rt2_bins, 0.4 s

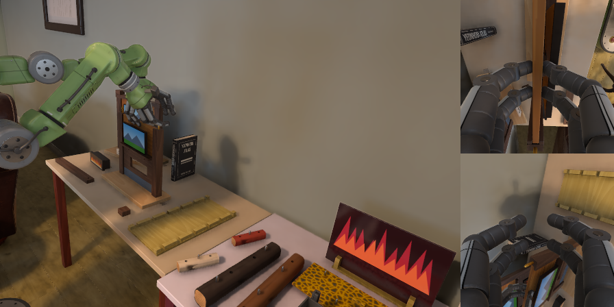R 610 -189 382, 73 -10 -68, -68 -22 -70, 24, tips 18 -20 146, 18 20 147, -18 20 147, -18 -20 147. L 677 81 288, 2 0 -100, -100 1 -2, 5, tips 19 10 146, 18 -11 146, -18 -11 146, -18 11 146. Base. Camera 50 -963 627, 71 61 -35, 68 -73 11

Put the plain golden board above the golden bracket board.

0 128 128 128 128 128 128 206 128 128 128 128 128 128 128 128 128 128 128 128 128 128 128 128 128 128 226 128 148 137 128 102 141 128 103 140 128 154 141 128 128 128
